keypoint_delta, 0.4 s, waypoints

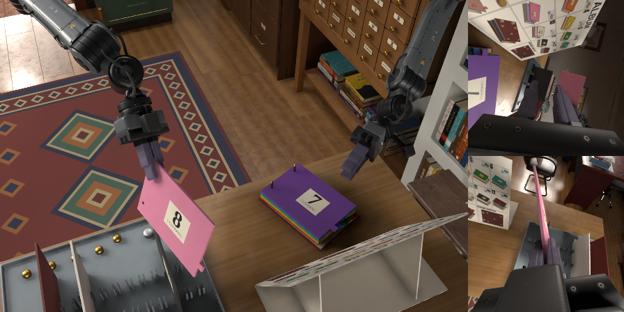R -173 746 648, 28 64 -71, -71 -36 -61, 9. L 257 877 761, -63 25 -73, -15 -97 -21, 28. Base. Camera 1081, -1 73 68, 100 2 0

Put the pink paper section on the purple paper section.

R598499524490501498515498505 L436409433516562501520551527 B500500500
